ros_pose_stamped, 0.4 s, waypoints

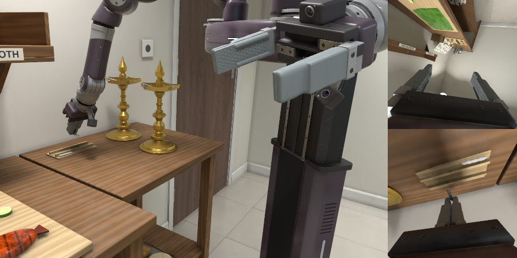R 523 -427 74, 34 -48 -81, 83 56 2, 6. L 294 428 376, 94 13 -31, -18 98 -13, 94. Base. Camera 447 713 403, -31 -91 -28, -95 30 5
right_pose: {position: {x: 0.5229, y: -0.4266, z: 0.0736}, orientation: {x: 0.448, y: 0.839, z: -0.137, w: 0.277}}
right_gripper: {position: 0.0058}
left_pose: {position: {x: 0.2944, y: 0.4284, z: 0.3759}, orientation: {x: -0.109, y: 0.802, z: 0.001, w: 0.588}}
left_gripper: {position: 0.0940}
base: {forward: 0.0000, left: 0.0000, turn_left: 0.000}

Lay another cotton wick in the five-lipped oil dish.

right_pose: {position: {x: 0.4569, y: -0.4533, z: 0.2096}, orientation: {x: 0.502, y: 0.823, z: -0.130, w: 0.234}}
right_gripper: {position: 0.0002}
left_pose: {position: {x: 0.2937, y: 0.4287, z: 0.3760}, orientation: {x: -0.109, y: 0.802, z: 0.001, w: 0.588}}
base: {forward: 0.0000, left: 0.0002, turn_left: 0.000}
